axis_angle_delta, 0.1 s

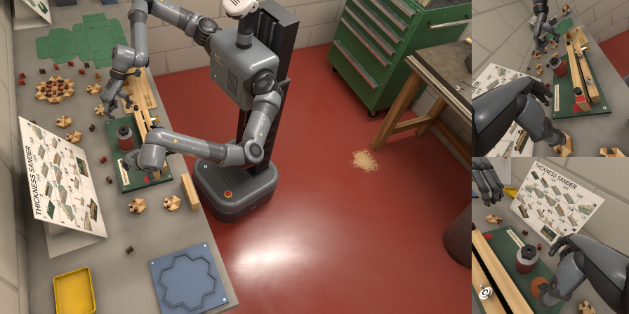R 580 -91 150, -9 23 -97, 99 14 -6, 38, tips 17 9 115, 27 83 116, 6 44 75, -13 40 67. L 640 214 155, 0 -1 -100, -17 99 -1, 76, tips 16 0 124, 28 -92 125, 6 -93 125, -17 -93 121. Base. Camera 879 949 1230, -41 -45 -80, -80 59 8

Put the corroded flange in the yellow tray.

right position: -0.2 -1.1 -0.9; rotation: 0.23 -0.03 0.97 17.0; gripper: 3.8; thumb: 0.0 0.0 0.0; index: 0.0 0.0 0.0; middle: 0.0 0.0 0.0; ring: 0.0 0.1 0.0
left position: 0.0 0.1 0.0; gripper: 7.6; thumb: 0.0 0.0 0.0; index: 0.0 -0.1 0.0; ring: 0.0 0.0 0.0
base: 0.0 0.0 0.0
